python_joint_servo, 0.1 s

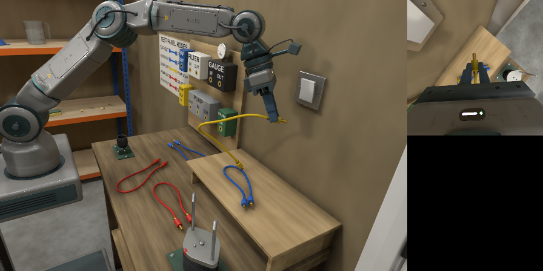R joints 16 43 -41 58 26 64 -1, 617 -428 338, 24 -32 -92, -75 -66 3, 15. Torso joints 515. Camera 127 -888 582, 47 77 -43, 86 -51 5
arm.servo_j([0.275, 0.748, -0.721, 1.011, 0.446, 1.114, -0.026])
arm.gripper.move(0.015)
torso.move(0.515)

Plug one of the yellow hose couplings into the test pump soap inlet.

arm.servo_j([0.267, 0.670, -0.700, 0.996, 0.423, 1.203, -0.088])
arm.gripper.move(0.000)
